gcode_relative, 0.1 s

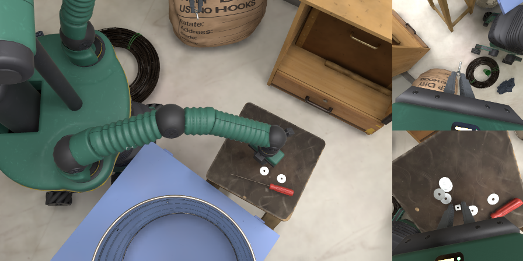R 648 -178 598, 0 0 -100, 69 -72 0, 23. L 445 326 775, 0 0 -100, -100 -7 0, 13. Base. Camera 403 -496 2012, 2 29 -96, 100 -5 0

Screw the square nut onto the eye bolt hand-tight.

T1 G91 G1 X0.1 Y-0.3 Z-0.6
T2 G91 G1 X0.0 Y0.0 Z0.0 A0.0 B0.0 C0.0 S0.5
